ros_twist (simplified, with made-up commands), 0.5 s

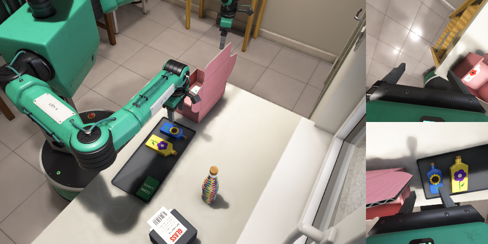R 550 -89 825, 0 0 -100, -30 -95 0, 60. L 666 351 885, -1 -1 -100, 0 -100 1, 110. Base. Camera 724 -765 1651, -13 61 -78, 97 23 2

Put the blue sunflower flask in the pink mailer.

right_twist: {linear: {x: -0.015, y: -0.050, z: -0.047}, angular: {x: 0.01, y: 0.00, z: 0.03}}
right_gripper: {position: 0.060}
left_twist: {linear: {x: 0.000, y: 0.000, z: 0.000}, angular: {x: 0.00, y: 0.00, z: 0.00}}
left_gripper: {position: 0.110}
cmd_vel: {linear: {x: 0.000, y: 0.000}, angular: {z: 0.000}}
